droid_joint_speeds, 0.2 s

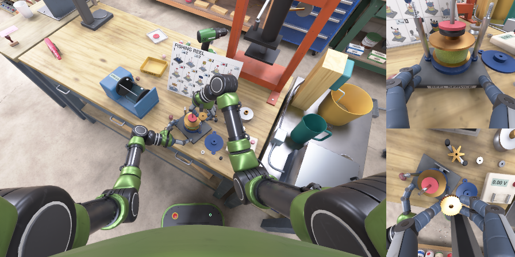R joints -13 13 102 33 -94 125, 533 -56 1085, 0 -3 -100, -23 -97 3, 31, tips 0 -25 145, 12 24 146, -12 23 146. L joints 3 5 66 66 -89 -6, 532 42 934, 57 -69 -45, -79 -61 -7, 110, tips 0 63 146, 12 -63 147, -12 -64 147. Torso joints 816. Base. Camera 95 -1 1802, 46 -1 -89, -2 -100 0

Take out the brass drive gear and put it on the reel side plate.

[0.24, -0.44, 0.04, 0.07, 0.20, -0.41, 0.87, 0.000, 0.000, 0.000, 0.000, 0.000, 0.000, 0.000, 0.000, 0.000, 0.00, 0.00, -0.01, 0.00, 0.00, 0.00, 0.13, 0.000, 0.000, 0.000, 0.000, 0.000, 0.000, 0.000, 0.000, 0.000, 0.000, 0.000, 0.000, 0.00]
